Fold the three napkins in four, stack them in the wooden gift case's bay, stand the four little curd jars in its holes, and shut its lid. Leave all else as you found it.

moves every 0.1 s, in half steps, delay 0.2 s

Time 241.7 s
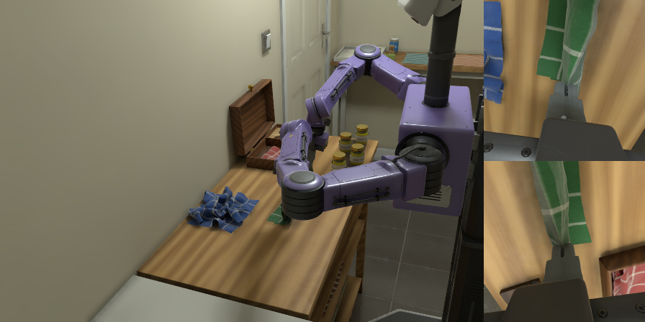C526 R544693609486599507410484541002e603619669 L522693560486599507590515460002e525638473

R535538485503500510500 L535538485505500509500
R536538482504500507500 L534538483505500509500e508528486
R536538482505500509500 L537538484503500510500
R537538484505500509500 L537538484503500510500
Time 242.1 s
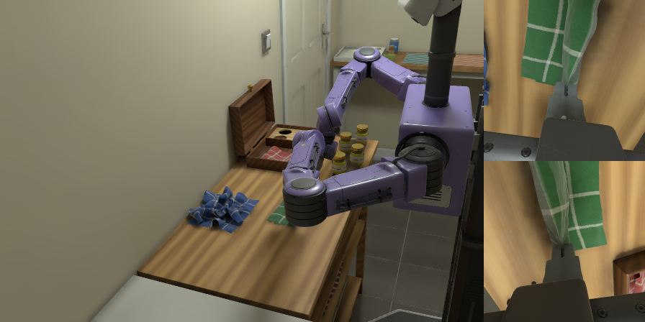C526 R550700606480598509411478540002e603622670 L528700557480598509589522460002e526642469

R537536484503500510500 L537538484503500510500
R537534484502500508500e489518497 L535534485504500507500
R532530484502500508500e489518497 L535530485504500507500
R527524487503500505500e488516495 L527522487
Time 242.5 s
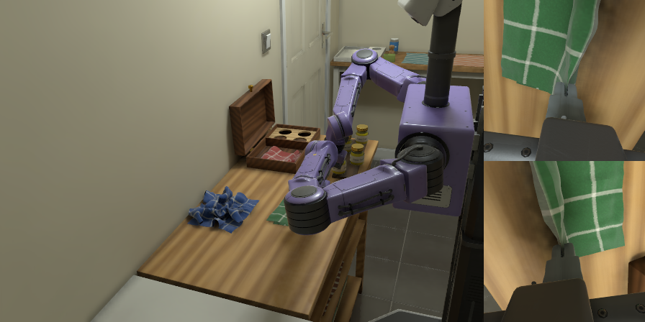C526 R556706603475596511412473540002e601623669 L534706555475596511588527461002e527645468

R522518490503500505500 L522518490503500505500
R513510495 L515510494
hold
hold
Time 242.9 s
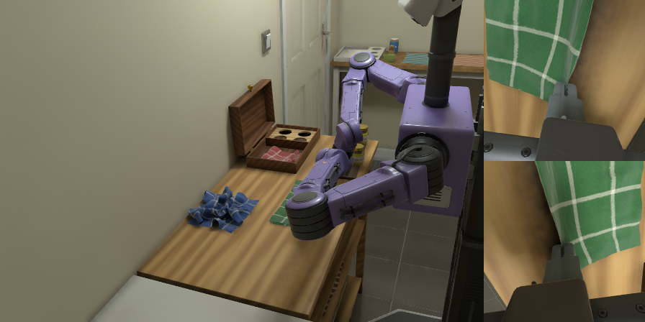C526 R560710601472595512413469539002e599626668 L538710553472595513587530461002e527648467

hold
hold
hold
hold
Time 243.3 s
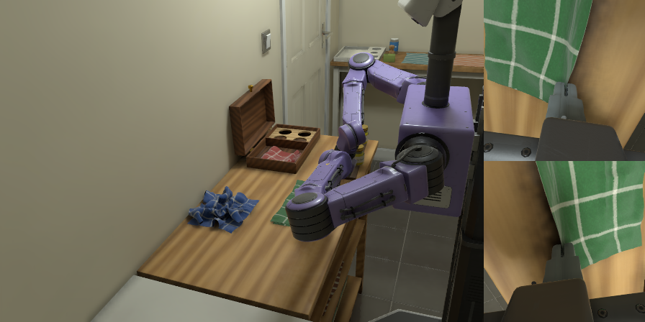C526 R561710601472595513413469539002e599626668 L539710553472595513587531462002e527648467

hold
hold
R500500500500500500524 L500500500500500500524
hold
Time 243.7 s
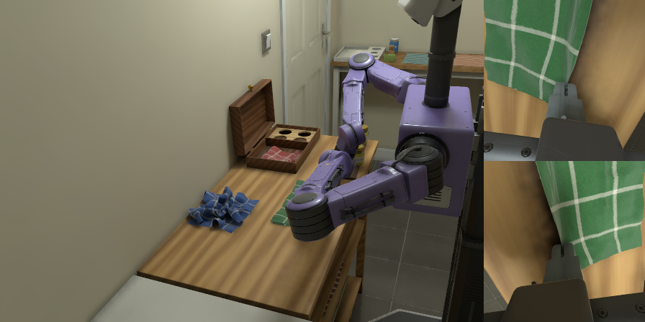C526 R561710601472595513413469539002e599626668 L539710553472595513587531462002e527648467

hold
hold
hold
hold
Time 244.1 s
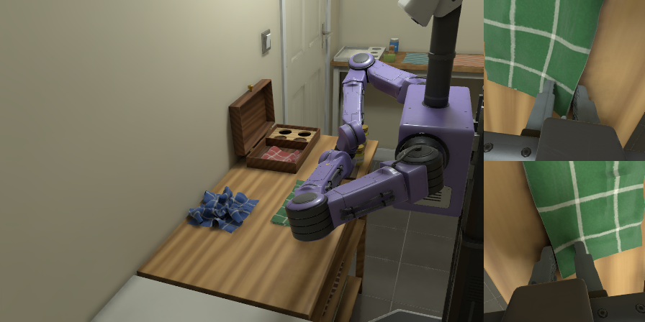C526 R561710601472595513413469539026e599626668 L539710553472595513587531462026e527648467

hold
hold
R502486499 L500486500
R503470498 L502472499
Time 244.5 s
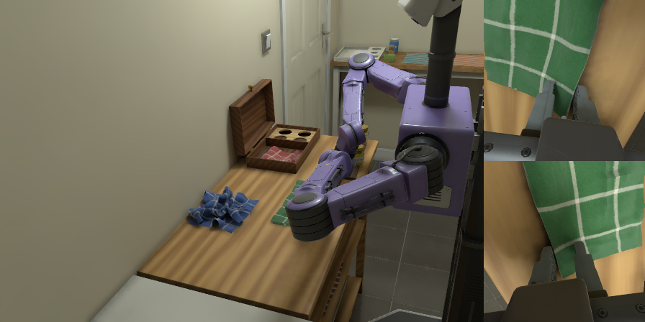C526 R561710601472595513413469539026e599626668 L539710553472595513587531462026e527648467

R504448495500502500500 L501448497498504501500
R503434489499508498503 L499436498497508499503e498464492
R497436479495518496500 L488436502495520496500e502472492
R493448467492530493500 L475448505492530493500
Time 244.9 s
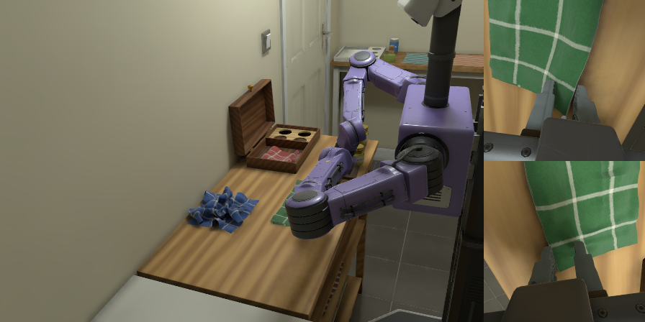C526 R561705601472595513414469540026e600621668 L539705552472595513586531461026e527644466

R487466459489540492500e464470463 L464466506489540492500
R484480454488544491500e457478460 L458480507489544492500
R484490454488546491500e456484458 L458490507489546492500
R484496454488544491500e458486457 L458496507489544492500
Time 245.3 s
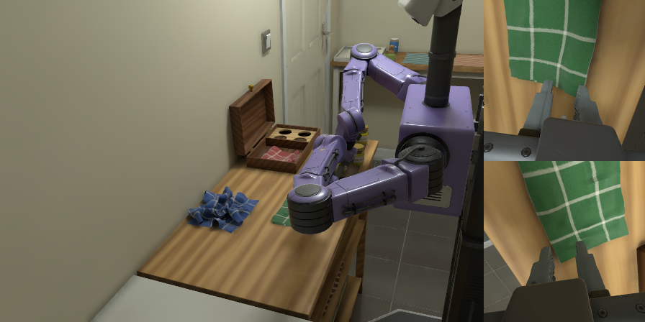C526 R560698597476596513419473551029e598616665 L536698553476596513581527449029e527641465

R484500454489544492500e459492459 L458498507489544492500
R483500452489544492500 L458500507488546491500
R483502452488546491500 L459502509488546491500
R481500453488546491503 L458502507488546491500
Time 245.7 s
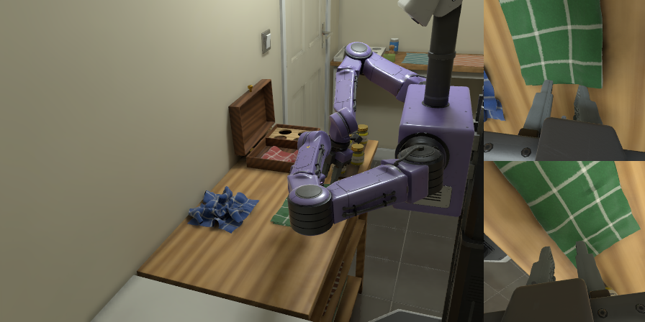C526 R557697589484598512435481573029e589613656 L529697554484598511565519427029e527642465

R481500453486546492500 L458502507489544492500
R483500452487546493500 L460500506489544492503
R482502451489546492500e472500463 L463500507492544493500e496510521
R481502449489546492500e472504463 L465502508492544493500e494512522
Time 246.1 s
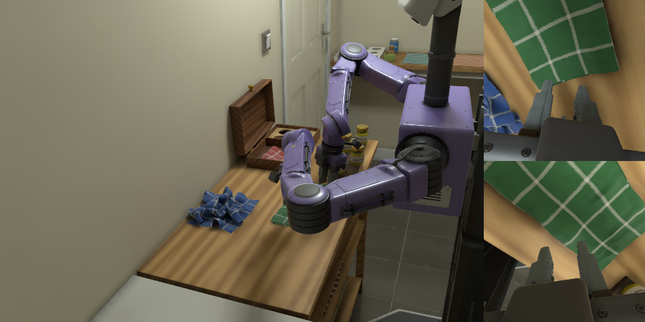C526 R554697581492599508455489588032e584612650 L522697555492599508546511412029e526642468

R478504448489546492500e471506461 L465504508492544493500e494514522
R477506446490546494500e472502458 L468506509492544493500e493512524
R478508444491546496500e472502454 L473508508493546495500
R477512442495546498500e472498445 L477510508495546496500
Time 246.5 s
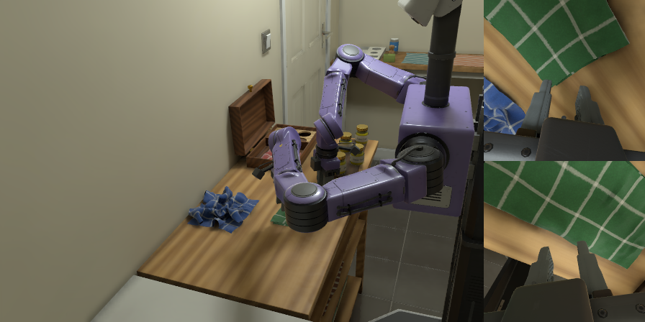C526 R551697573497600504478496597032e580612644 L517697557497600504523505403032e525644471

R475514438497546499500e471500439 L482514508495548496500
R473516439498544501500e471502436 L486518508498548497500
R471518436501544502500e472502429 L491520509499548498500
R471520436501544502500 L494522510501546497500
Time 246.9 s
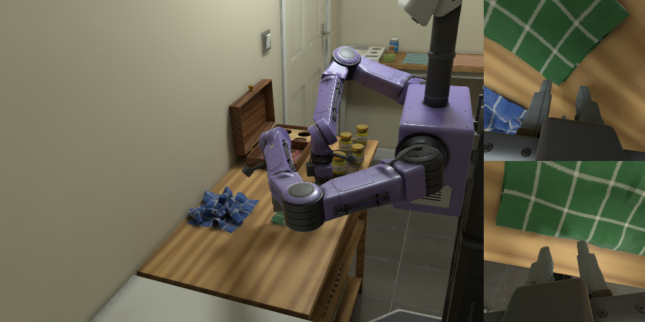C526 R548699566499600502500498600032e576612637 L513699558500600501502501400032e525646474

R472522438501542502500 L499522510501544497500
R474520441501540502500 L499520510502540499500
R479516450501534502500 L500516509502534499500
R483512461502526503500e490506453 L499512507502526499500
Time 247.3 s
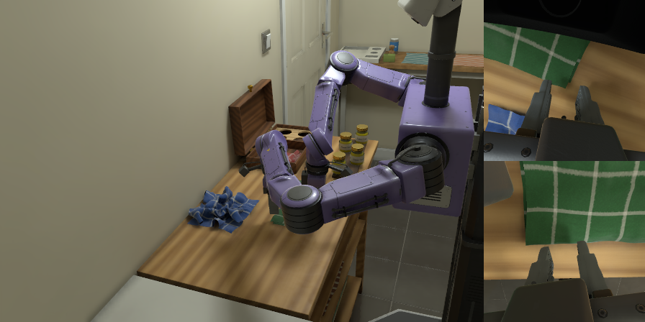C526 R543702556500600503524498597032e572613625 L512702559502600501476501403032e525649476

R491508475501516502500 L500506504502516499500
R495504487
hold
L501500502500502500500
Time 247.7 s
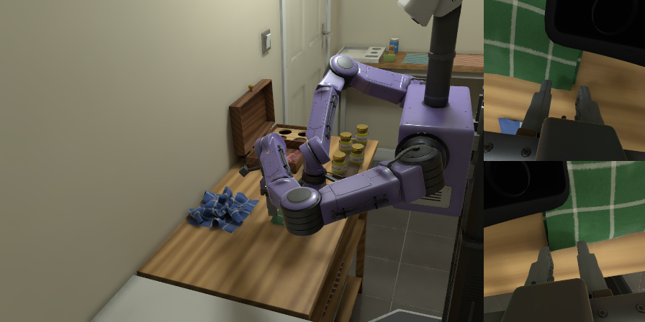C526 R540704549499600504539497592032e570613617 L512704560503600501461502408032e525651477

hold
L500500500
hold
hold
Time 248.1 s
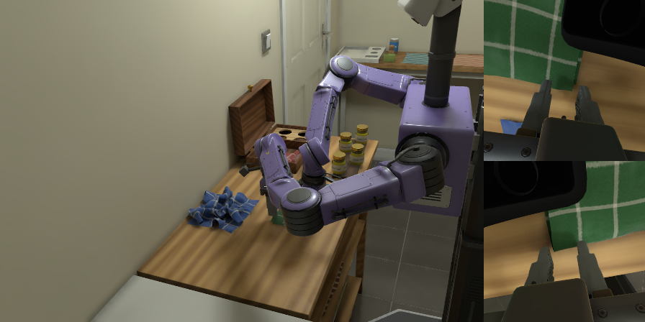C526 R540704548499600504541497591032e570614616 L512704561503600501459502409032e525651477

hold
hold
hold
hold
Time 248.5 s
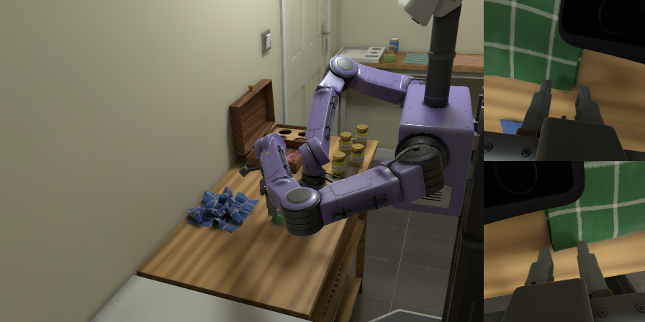C526 R540704548499600504540497591032e570614616 L512704561503600501459502409032e525651477

hold
hold
R498508501 L503508498
R496516500 L504516495
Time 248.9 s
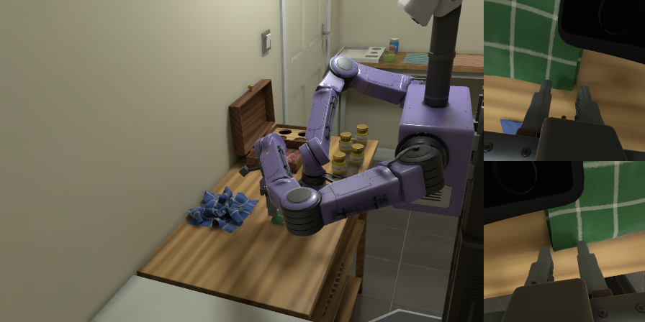C526 R540704548499600504540497591032e570614616 L512704561503600501459502409032e525651477

R491526500 L507526492
R488532500499500498500 L507532492501500502500
R488532500 L506532490e508522486
R490528499 L507528492
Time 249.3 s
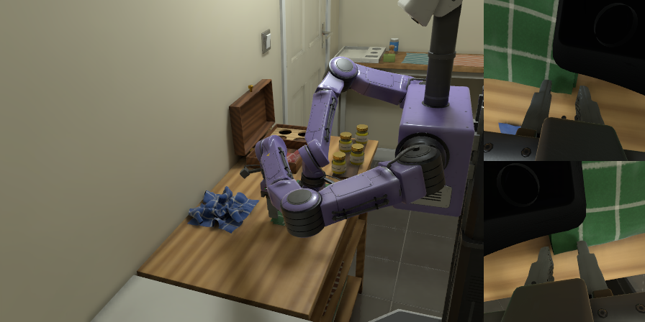C526 R539706548499600504540497591032e569615616 L513706560503600501459502409032e525652477

R493520499 L506520494
hold
hold
hold
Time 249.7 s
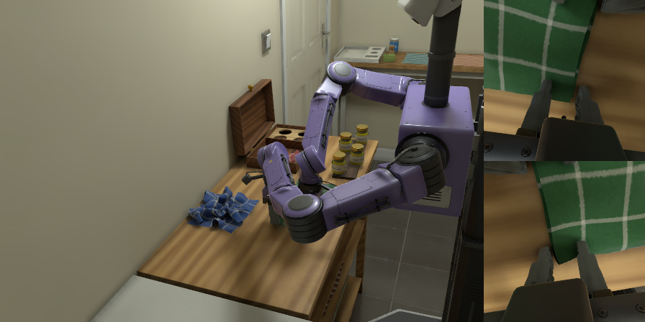C526 R537711548500600503540497591032e568618615 L514711559503600502459503409032e526655475

hold
hold
hold
R502502499 L500502500
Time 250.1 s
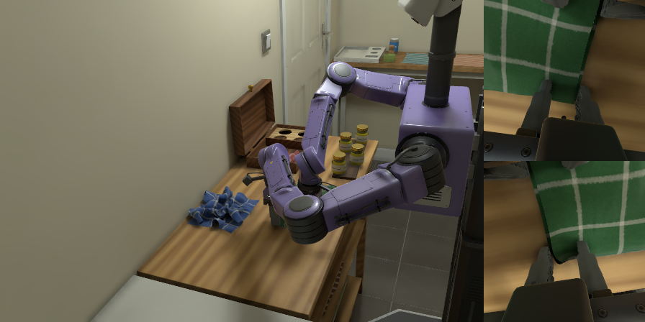C526 R537712548500600503540497591032e568618614 L514712559503600502459502409032e526655475

R501504502 L500506500
R501506502 L500508500
R500508500 L500510500
R500508500 L500508500
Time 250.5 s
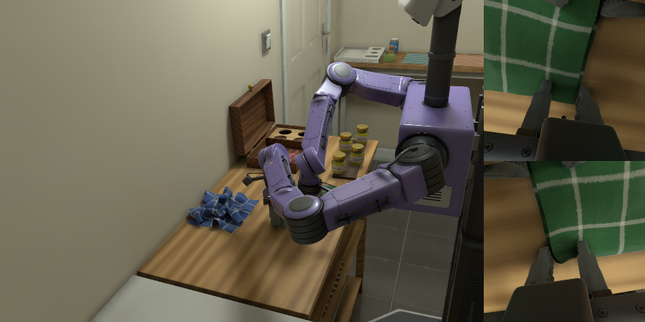C526 R537712548500600503540497591032e568618614 L514712558503600502459502409032e526655475

R500508500 L500510500
R500508500
R498510501 L500510500502500499500
L500508500
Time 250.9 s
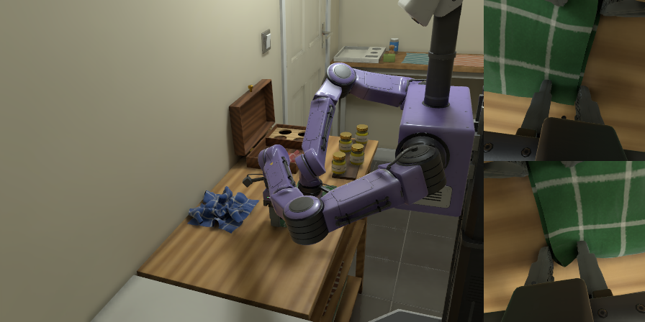C526 R538713548500600503540497591032e568619614 L514713558502600502459502409032e526656475

hold
R498508501
hold
hold
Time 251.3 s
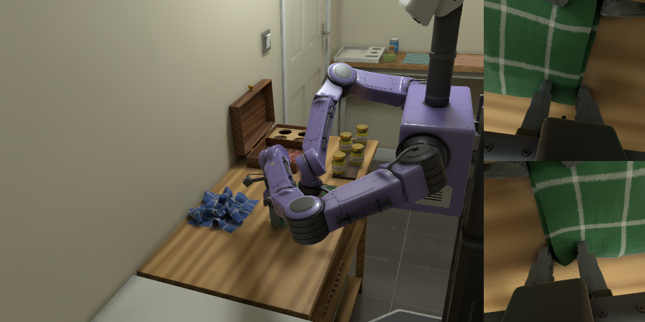C526 R537713548499600503540498591032e568619614 L514713559502600502459503409032e526656475

hold
hold
hold
hold
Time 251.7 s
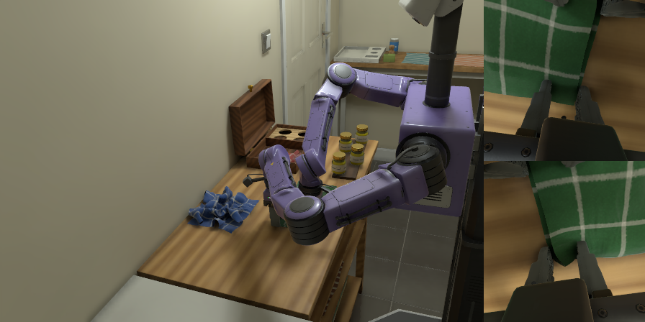C526 R537713548499600503540498591032e568619614 L514713559502600502459503409032e526656475

hold
hold
hold
hold
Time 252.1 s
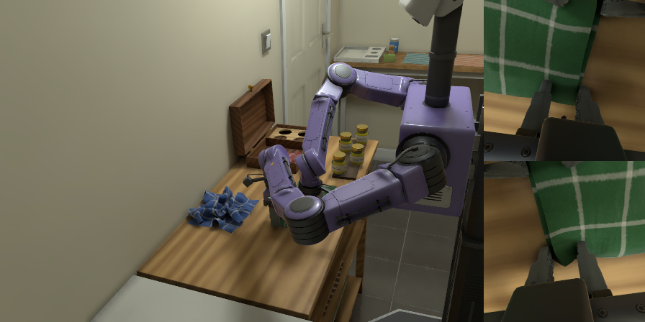C526 R537713548499600503540498591032e568619614 L514713559502600502459503409032e526656475

hold
hold
hold
hold
